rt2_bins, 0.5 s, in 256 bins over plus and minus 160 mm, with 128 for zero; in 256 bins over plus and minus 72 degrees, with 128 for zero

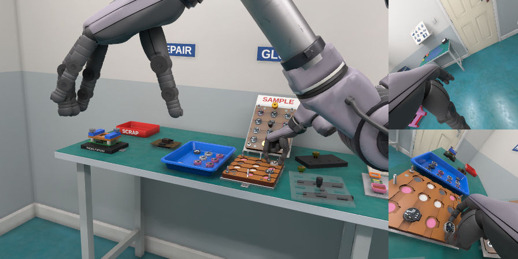R 252 -472 34, 0 0 -100, 83 -55 0, 14, tips 14 26 124, 22 64 125, 5 45 62, -12 43 55, -28 40 51. L 579 258 347, 0 0 -100, -100 0 0, 96, tips 15 12 123, 26 -105 124, 5 -106 125, -16 -106 122, -40 -102 103. Base. Camera 475 636 421, 6 -97 -25, -100 -7 4

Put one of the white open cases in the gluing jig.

0 128 128 128 128 128 128 198 129 123 128 129 134 128 128 128 130 128 128 130 128 128 130 128 128 128 128 128 128 0 128 128 128 128 128 128 128 128 128 128 128 128 128 128 128 128 128 128
